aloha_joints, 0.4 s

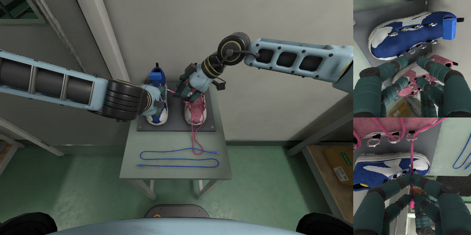R joints 100 40 -102 101 -68 50 56, 502 -13 985, 8 57 -82, -100 4 -6, 0, tips 19 -6 130, 19 6 130, -19 9 131, -19 -9 131. L joints 120 37 -121 134 -128 61 93, 475 67 982, 64 -17 -75, 72 -23 66, 11, tips 19 14 131, 19 -13 131, -19 -14 131, -19 14 131. Torso joints 681. Base. Head 0 55. Camera 141 0 1370, 56 0 -83, 0 -100 0
[2.090, 0.650, -2.117, 2.332, -2.227, 1.063, 1.623, 0.10, 0.019, 0.014, 0.131, 0.019, -0.013, 0.131, -0.019, -0.014, 0.131, -0.019, 0.014, 0.131, 1.740, 0.692, -1.775, 1.771, -1.194, 0.880, 0.970, 0.00, 0.019, -0.006, 0.130, 0.019, 0.006, 0.130, -0.019, 0.009, 0.131, -0.019, -0.009, 0.131, 0.681, 0.000, 0.000, 0.000, 0.001, 0.959]

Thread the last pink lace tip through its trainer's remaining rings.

[2.044, 0.861, -2.144, 2.321, -2.159, 0.805, 1.474, 0.11, 0.019, 0.014, 0.131, 0.019, -0.013, 0.130, -0.019, -0.014, 0.131, -0.019, 0.015, 0.131, 1.812, 0.655, -1.715, 1.804, -1.192, 0.841, 1.101, 0.00, 0.019, -0.001, 0.128, 0.019, -0.002, 0.126, -0.019, -0.002, 0.126, -0.019, 0.002, 0.127, 0.681, 0.000, 0.000, 0.000, 0.001, 0.959]
